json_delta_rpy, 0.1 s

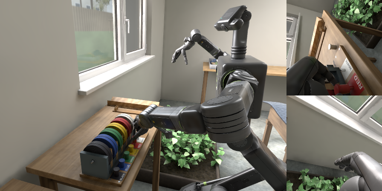R 330 -469 305, 0 0 -100, 91 -42 0, 96, tips 15 -12 123, 21 106 124, 4 106 125, -13 107 122, -28 104 102. L 438 255 63, 57 -2 -82, 0 100 -2, 8, tips 15 -32 124, 15 -64 125, 7 -45 63, -10 -43 56, -22 -41 51. Base. Camera 191 988 534, 26 -91 -33, -96 -28 1

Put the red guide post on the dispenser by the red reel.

{"left": {"position": {"x": -0.3, "y": -0.5, "z": -2.1}, "grip": 0.00}}
